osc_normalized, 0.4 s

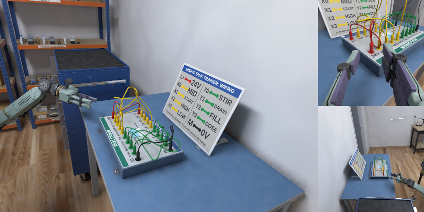R 664 -86 119, 48 -86 -18, -87 -49 0, 42. Base. Camera 194 -956 560, 68 59 -43, 68 -73 6

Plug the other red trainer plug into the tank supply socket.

[-0.123, 0.257, 0.131, 0.023, 0.023, -0.091, 0.17, 0.000, 0.000, 0.000]
